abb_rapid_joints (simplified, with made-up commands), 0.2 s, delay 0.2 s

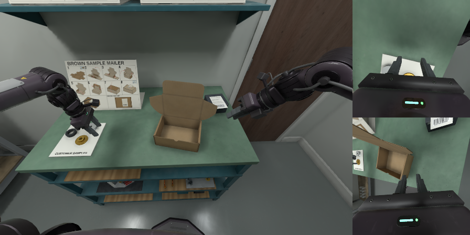R joints 110 64 -97 109 -65 19 -50, 517 -182 212, 25 47 -85, 28 -87 -40, 25. L joints 116 69 -126 85 -74 18 -149, 492 440 80, 6 -15 -99, -96 -28 -1, 51. Torso joints 745. Base. Head 6 46. Camera 136 9 577, 69 7 -72, 10 -100 0
T_ROB_R: MoveAbsJ [109.5,64.0,-96.8,109.4,-65.2,19.0,-50.1], v10, fine, tool0;
T_ROB_R: g_MoveTo 25.4;
T_ROB_L: MoveAbsJ [115.9,68.9,-125.7,84.6,-73.7,17.7,-148.5], v10, fine, tool0;
T_ROB_L: g_MoveTo 51.2;
Set_torso [744.6];
Set_base [0.0,0.0,0.0];
Set_head [5.7,45.9];

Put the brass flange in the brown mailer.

T_ROB_R: MoveAbsJ [109.5,64.0,-96.9,109.2,-65.2,19.1,-50.2], v10, fine, tool0;
T_ROB_L: MoveAbsJ [116.4,74.1,-126.7,71.3,-77.8,19.6,-158.9], v300, fine, tool0;
Set_base [-0.1,-0.1,0.0];
